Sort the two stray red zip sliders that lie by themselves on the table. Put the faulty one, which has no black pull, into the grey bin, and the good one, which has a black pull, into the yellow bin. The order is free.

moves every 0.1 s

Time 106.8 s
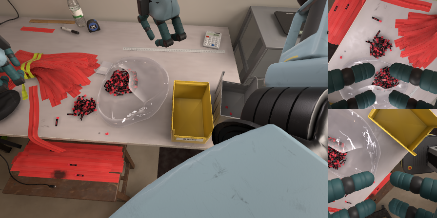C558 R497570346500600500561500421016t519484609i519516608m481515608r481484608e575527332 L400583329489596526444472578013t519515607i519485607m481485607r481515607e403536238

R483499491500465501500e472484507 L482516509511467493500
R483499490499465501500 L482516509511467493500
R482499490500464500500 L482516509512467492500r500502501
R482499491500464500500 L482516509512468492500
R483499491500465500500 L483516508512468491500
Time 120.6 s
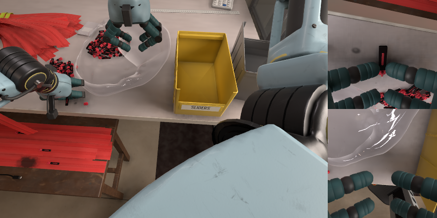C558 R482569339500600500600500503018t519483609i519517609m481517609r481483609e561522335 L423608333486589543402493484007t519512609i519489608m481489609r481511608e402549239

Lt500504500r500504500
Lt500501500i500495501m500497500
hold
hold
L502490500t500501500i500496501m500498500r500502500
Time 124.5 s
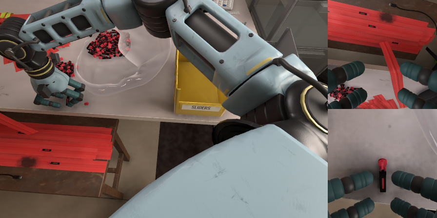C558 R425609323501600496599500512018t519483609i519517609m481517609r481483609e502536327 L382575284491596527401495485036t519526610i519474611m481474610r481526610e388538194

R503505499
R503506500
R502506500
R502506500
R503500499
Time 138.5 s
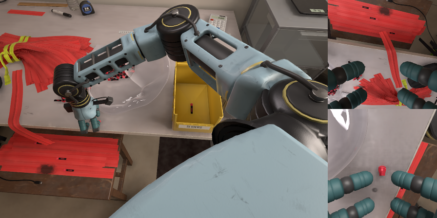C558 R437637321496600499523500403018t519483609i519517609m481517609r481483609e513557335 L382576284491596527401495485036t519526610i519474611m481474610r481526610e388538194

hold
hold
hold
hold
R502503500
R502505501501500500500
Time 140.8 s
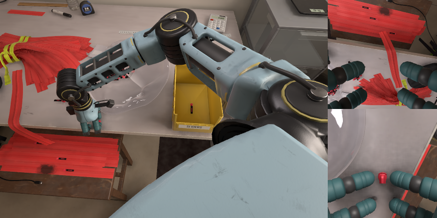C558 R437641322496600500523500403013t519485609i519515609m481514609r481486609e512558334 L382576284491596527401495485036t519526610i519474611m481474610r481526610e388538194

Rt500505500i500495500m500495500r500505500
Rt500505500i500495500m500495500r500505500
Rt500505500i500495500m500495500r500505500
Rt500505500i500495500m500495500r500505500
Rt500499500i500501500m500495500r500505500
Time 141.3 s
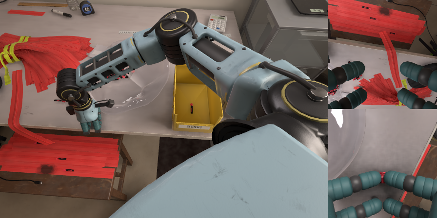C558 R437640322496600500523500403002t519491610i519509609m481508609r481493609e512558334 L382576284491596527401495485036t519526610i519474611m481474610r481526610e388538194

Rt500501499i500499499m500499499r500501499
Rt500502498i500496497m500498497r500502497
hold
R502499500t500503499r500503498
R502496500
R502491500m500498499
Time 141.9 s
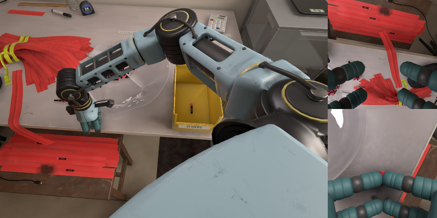C558 R437640322496600500523500403000t519493608i519507607m481507608r481494608e512558334 L382576284491596527401495485036t519526610i519474611m481474610r481526610e388538194

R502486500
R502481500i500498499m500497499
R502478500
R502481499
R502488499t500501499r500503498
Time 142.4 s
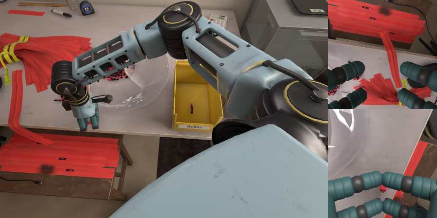C558 R437633322496600500523501403000t519494608i519506607m481506608r481494608e513555335 L382576284491596527401495485036t519526610i519474611m481474610r481526610e388538194

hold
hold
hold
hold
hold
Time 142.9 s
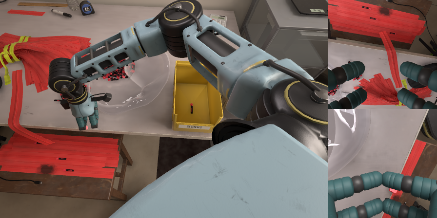C558 R437632321496600500523500403000t519493608i519506607m481506608r481494608e514554335 L382576284491596527401495485036t519526610i519474611m481474610r481526610e388538194

R501501497500494500500t500501500i500499500m500498499r500502499
R500501494500487500500
R498501490500478500500
R497501487500471500500i500499500
R495502485500465500500m500499499r500502499
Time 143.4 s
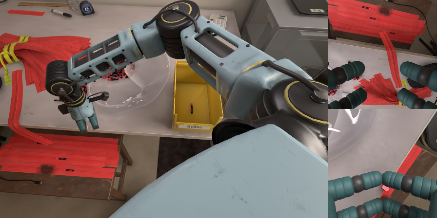C558 R436632318497600499545500411000t519493609i519507608m481507608r481494609e512555335 L382576284491596527401495485036t519526610i519474611m481474610r481526610e388538194

R495502483500461500500
R495502482499459500500
R495502482499458500500
R495502482499458501500m500498499
R495502482499458501500r500501499
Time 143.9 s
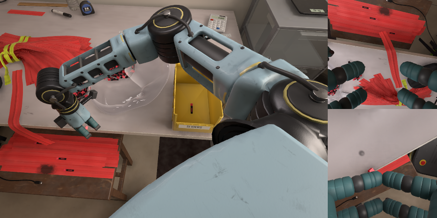C558 R433632312498600496582499443000t519493609i519507608m481507609r481494609e508556332 L382576284491596527401495485036t519526610i519474611m481474610r481526610e388538194

R495502483499461501500
R496502484499465501500
R497504488499472501500
R498506490499478501500
R499510493499485501500
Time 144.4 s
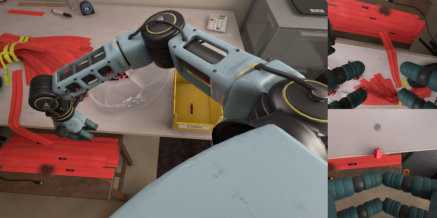C558 R431634307499600494599500485000t519493609i519507608m481507608r481493609e505557330 L382576284491596527401495485036t519526610i519474611m481474610r481526610e388538194

R500514496500490501500
R501517497
R502517499
R502513499
Rr500502499
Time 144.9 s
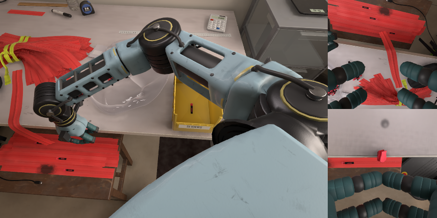C558 R430639306499600494600500494000t519493609i519507608m481507608r481493609e503560328 L382576284491596527401495485036t519526610i519474611m481474610r481526610e388538194

hold
hold
hold
R503500503
R503500506
R503500509
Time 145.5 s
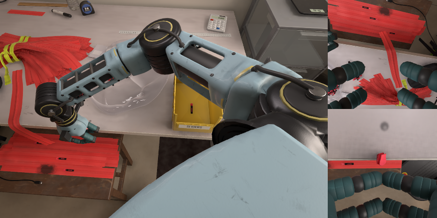C558 R430640306499600494600500494000t519493609i519507608m481507609r481494609e504560328 L382576284491596527401495485036t519526610i519474611m481474610r481526610e388538194

R503501510
R503501510
R503501510
R503500511
R503500512
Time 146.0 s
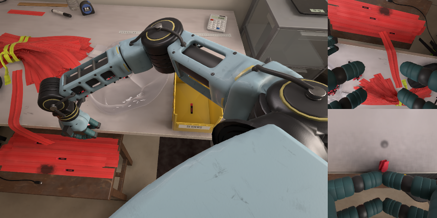C558 R431640311499600494600500494000t519493609i519507608m481507609r481494609e505560329 L382576284491596527401495485036t519526610i519474611m481474610r481526610e388538194

R503500513
R503500514t500502499i500498499m500497498r500503498
R503501514i500497499
R503501514
R503501512m500497498r500504498
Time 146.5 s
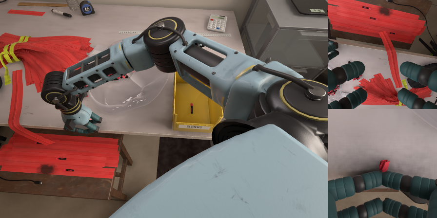C558 R431640316499600494600500494000t519494608i519505608m481506608r481494609e506560330 L382576284491596527401495485036t519526610i519474611m481474610r481526610e388538194

R503500509r500503498
R503498505t500498500i500502500m500500499r500500499
R503497502t500493500i500507500m500506500r500493500
R502495500t500490501i500511501m500510501r500489501
R502494500t500491501m500510501
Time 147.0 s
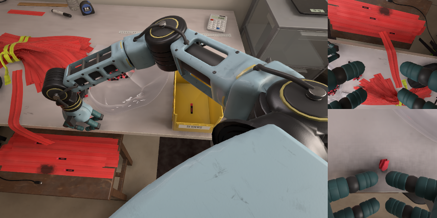C558 R431639318499600494600500494010t519486609i519513609m481513609r481487609e507560330 L382576284491596527401495485036t519526610i519474611m481474610r481526610e388538194

Rr500494500
Rt500498500m500503500
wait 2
R502500500
hold
R502500501500503499500
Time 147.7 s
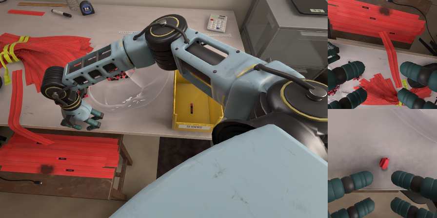C558 R431638318499600494600500494018t519483609i519517609m481517609r481483609e507560330 L382576284491596527401495485036t519526610i519474611m481474610r481526610e388538194

R501501502500508499500
R501501504501514499500
R500502505501519500500
R500501506502521500500
R500501506502520500500
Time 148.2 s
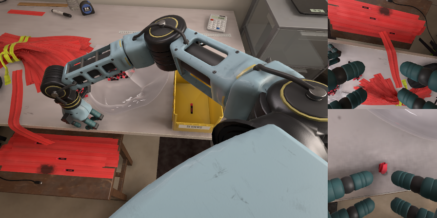C558 R430638320499600495596499473018t519483609i519517609m481517609r481483609e506560330 L382576284491596527401495485036t519526610i519474611m481474610r481526610e388538194

R500502504501516500500
R501504503501510500500
R502505501
R502506500
hold
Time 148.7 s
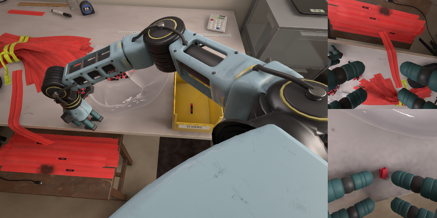C558 R430640321499600496593500462018t519483609i519517609m481517609r481483609e506560330 L382576284491596527401495485036t519526610i519474611m481474610r481526610e388538194

hold
hold
R503501500t500505500i500495500m500495500r500505500
hold
Rt500505500i500495500m500495500r500505500
Rt500505500i500495500m500495500r500505500
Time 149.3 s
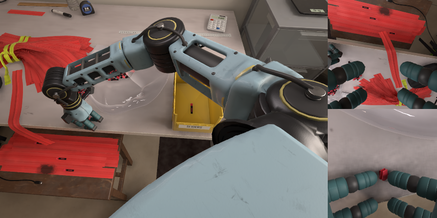C558 R430640321499600496593500463009t519488609i519513609m481513609r481487609e506561330 L382576284491596527401495485036t519526610i519474611m481474610r481526610e388538194

Rt500505500i500495500m500495500r500505500
Rt500505500i500495500m500495500r500505500
Rt500500499i500500499m500495500r500505500
Rt500501499i500498499m500499500r500501500
Rt500502498i500496497m500498498r500501498
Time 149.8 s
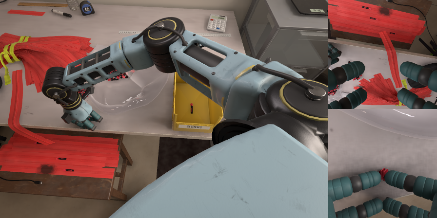C558 R430640321499600496593500463003t519491609i519510610m481507610r481493609e506561330 L382576284491596527401495485036t519526610i519474611m481474610r481526610e388538194

hold
Rt500503499
hold
hold
R502499500
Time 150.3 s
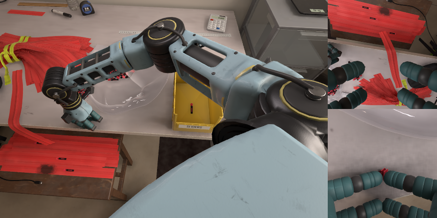C558 R430640321499600496593500463000t519493609i519509609m481507608r481493608e506561330 L382576284491596527401495485036t519526610i519474611m481474610r481526610e388538194

R502497499
R502495499
R503493499
R502494500i500497498r500502499
hold
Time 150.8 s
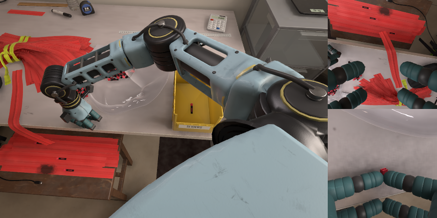C558 R430638321499600496593500463000t519494609i519509609m481507608r481493608e506560330 L382576284491596527401495485036t519526610i519474611m481474610r481526610e388538194

R502498500
hold
hold
hold
R504490500
R507479501
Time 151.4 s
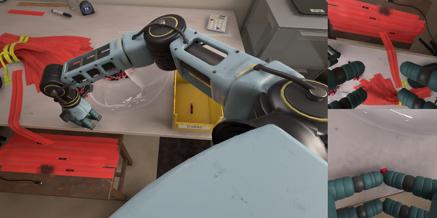C558 R430637321499600496593500463000t519494609i519509609m481507608r481493608e506559330 L382576284491596527401495485036t519526610i519474611m481474610r481526610e388538194

R519469505
R533465510e522477516
R548465514500499500500e535477521
R558467517
R564468519500498499500
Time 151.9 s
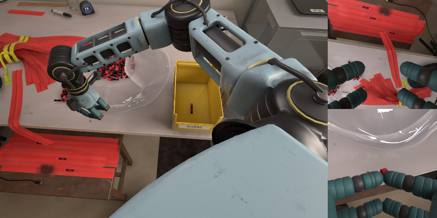C558 R439626324498600497593501463000t519494609i519509609m481507608r481493608e519551338 L382576284492596527401495485036t519526610i519474611m481474610r481526610e388538194

R567470520500498499500
R568472520500498499500
R569473520500498499500
R569475520
R571477520500498499500
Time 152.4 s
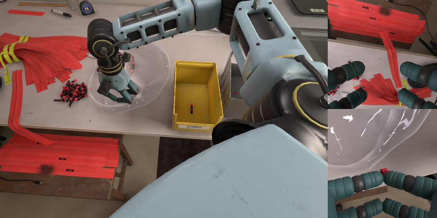C558 R467613333498600497594501465000t519494609i519509609m481507608r481493608e546545343 L382575284492596527401495485036t519526610i519474611m481474610r481526610e388538194

R571480521
R572482521500498498500
R572484521500498498500
R572486521
R573488521500498499500
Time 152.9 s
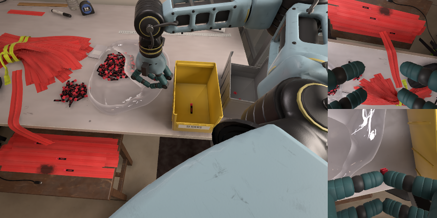C558 R493605341498600498595501467000t519494609i519509609m481507608r481493608e573545336 L382575284492596527401495485036t519526610i519474611m481474610r481526610e388538194

R573490522500498499500
R574492522500498499500
R574494522500498499500
R574496522
R574498521501498499500e530511464
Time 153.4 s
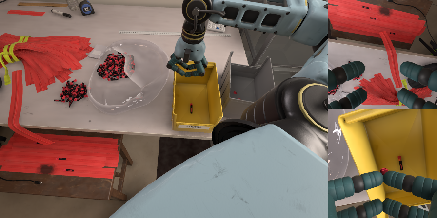C558 R521601350498600498595501470000t519494609i519509609m481507608r481493608e595549320 L382575284492596527401495485036t519526610i519474611m481474610r481526610e387538194

R574500522501498499500e526511465
R575502522e520513468
R575503522500498499500
R575504521500498499500
R574504521
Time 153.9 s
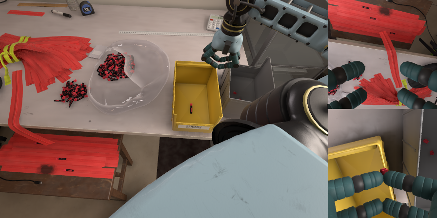C558 R546601358498600499596501472000t519494609i519509609m481507608r481493608e606554304 L381576284491596527401495485036t519526610i519474611m481474610r481526610e387538194

R573504521501498499500
R571504520e505503487
R566503519501498498500e502502494
R556503516e501502497
R545503513t500500501i500496497
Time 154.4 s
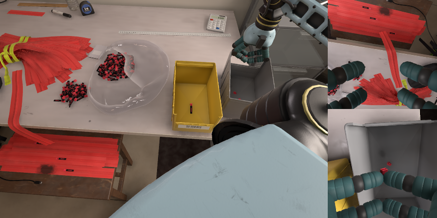C558 R572602365499600499597501474000t519494609i519509609m481507608r481493608e608556297 L381576284491596527401495485036t519526610i519474611m481474610r481526610e387538194

R530503509500499499500
R517502505
Rt500502498i500497498
hold
hold
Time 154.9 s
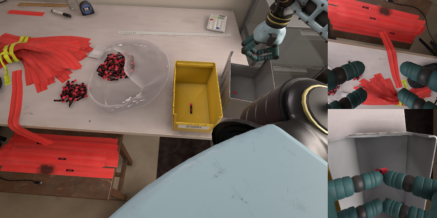C558 R581602368500600499597500475000t519493609i519509609m481507608r481493608e609555296 L381576284491596527401495485036t519526610i519474611m481474610r481526610e387538194

hold
R501513500501499500500
R500525500501497500500
R500539499
R500546500500497500500e498502505
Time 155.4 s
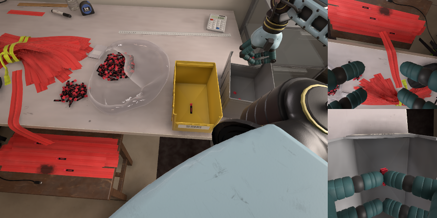C558 R581608368500600500597500477000t519494608i519509609m481507608r481493608e609555296 L381575284491596527401495485036t519526610i519474611m481474610r481526610e387538194

R501550500e497504507
R501550500
R502550500
R501548499
R502542500501500501500
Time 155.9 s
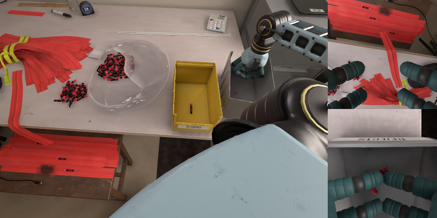C558 R581625368501600500598499479000t519494608i519509609m481507608r481493608e608556298 L381576284491596527401495485036t519526610i519474611m481474610r481526610e387538194

R501536499
R501529500e496501510
R501524500r500501500e496502509
R502516500t500499500i500499499m500501500r500499500
Rt500495501i500503500m500505501r500495501
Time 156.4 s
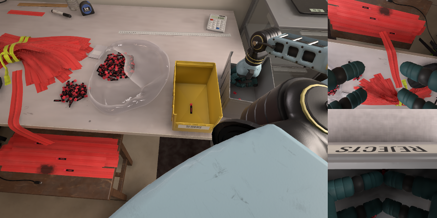C558 R581637368500600500598500479000t519494608i519509609m481507608r481493608e607557300 L381576284491596527401495485036t519526610i519474611m481474610r481526610e387538194

Rt500492501i500506500m500507501r500493501
Ri500506500r500493501
R501502500m500504500
Rr500498500
hold
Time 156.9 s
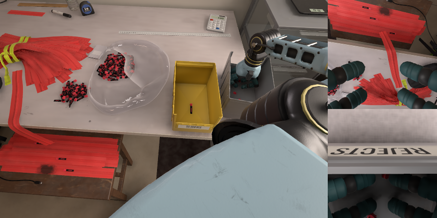C558 R581639368500600500598500479013t519485609i519515609m481514609r481485609e607557300 L381576284491596527401495485036t519526610i519474611m481474610r481526610e387538194

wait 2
R501491500
R501480500
R501466499499500500500
R502454499e503498493
R501443500e502499495
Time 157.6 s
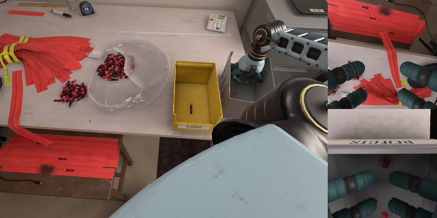C558 R581630368500600500598500479013t519485609i519515609m481514609r481485609e608556298 L381576284491596527401495485036t519526610i519474611m481474610r481526610e387538194

R501434501t500494500i500506500m500506500r500494500e501499498
R502429500t500486504i500514504m500515504r500485504e500497501
R502427500t500481508i500520509m500520509r500480509e499495505
R502430500t500485507e497494511
R502435500t500491504e496491514
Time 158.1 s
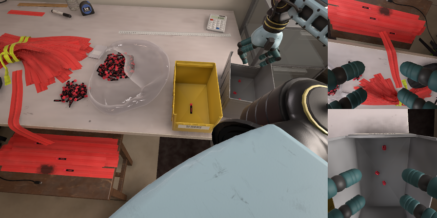C558 R581605368500600500598500478043t519470615i519529615m481529615r481471615e609556296 L381576284491596527401495485036t519526610i519474611m481474610r481526610e387538194

R501447499t500497502e496485515
R502459499m500502501e497484512
R501475500e497486511
hold
hold
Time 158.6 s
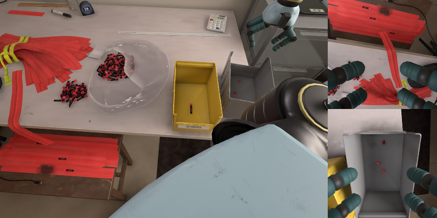C558 R581587368500600500598500479055t519464618i519536618m481535618r481465618e608551298 L381576284491596527401495485036t519526610i519474611m481474610r481526610e387538194

hold
hold
hold
hold
hold
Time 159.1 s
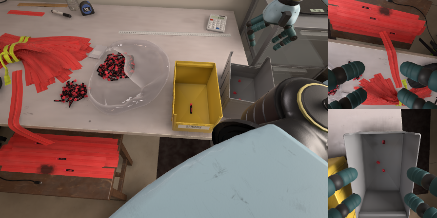C558 R580586368500600500598500479055t519464618i519536618m481536618r481465618e608551298 L381576284491596527401495485036t519526610i519474611m481474610r481526610e387538194

hold
hold
hold
hold
hold
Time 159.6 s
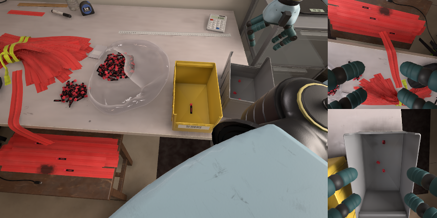C558 R580586368500600500598500479055t519464618i519536618m481536618r481465618e608551298 L381576284491596527401495485036t519526610i519474611m481474610r481526610e387538194

done
